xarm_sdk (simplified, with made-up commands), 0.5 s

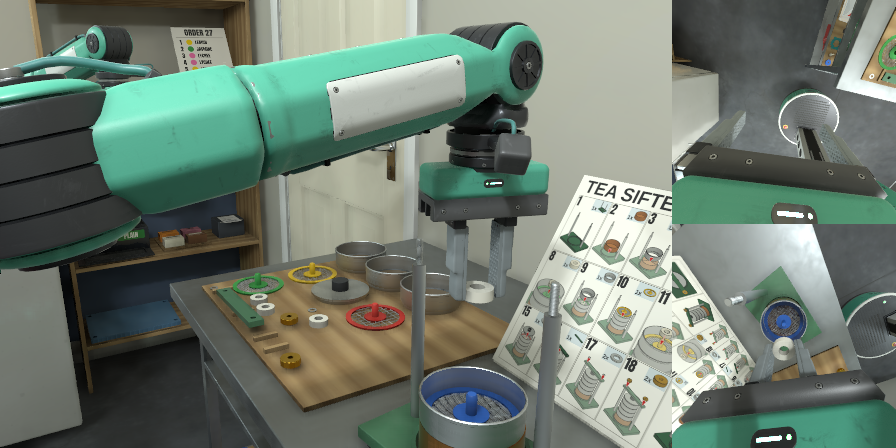R 548 -623 212, 0 0 -100, -93 36 0, 30. L 390 307 275, 0 0 -100, 0 -100 0, 110. Base. Camera 164 -1005 419, 49 83 -26, 86 -51 -2
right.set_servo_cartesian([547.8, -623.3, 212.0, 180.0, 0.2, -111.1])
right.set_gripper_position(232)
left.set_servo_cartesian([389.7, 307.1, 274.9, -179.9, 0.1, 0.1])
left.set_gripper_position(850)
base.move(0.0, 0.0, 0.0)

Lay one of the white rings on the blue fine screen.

right.set_servo_cartesian([548.1, -622.7, 118.0, 180.4, 0.2, -111.1])
right.set_gripper_position(2)
left.set_servo_cartesian([389.5, 307.5, 274.7, -179.9, 0.0, 0.1])
base.move(0.0, -0.1, 0.0)
